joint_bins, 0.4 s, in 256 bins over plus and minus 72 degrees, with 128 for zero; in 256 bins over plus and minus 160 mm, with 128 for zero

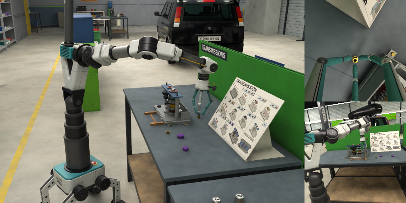R joints -29 109 4 65 -61 72 6, 457 -670 33, -5 3 -100, -86 50 6, 24, tips 0 -18 199, 16 9 199, -16 9 199. Torso joints 284. Base. Camera -876 -1723 665, 64 70 -32, 74 -67 0

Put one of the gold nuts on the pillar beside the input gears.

132 125 129 130 122 129 131 39 128 128 128 129 128 128 127 129 129 128 128 128 128
